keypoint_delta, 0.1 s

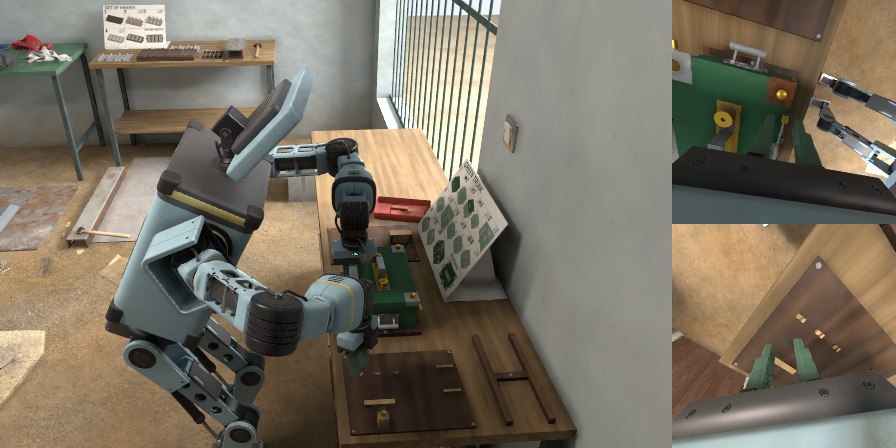R 58 1024 1012, 6 99 -10, 54 5 84, 28. L 47 946 1249, 1 100 2, -100 1 -9, 26. Base. Camera 1089, 0 52 85, 100 0 0

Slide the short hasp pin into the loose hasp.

R521497451506503505483502516 L501500499500500500500500498 B500500500
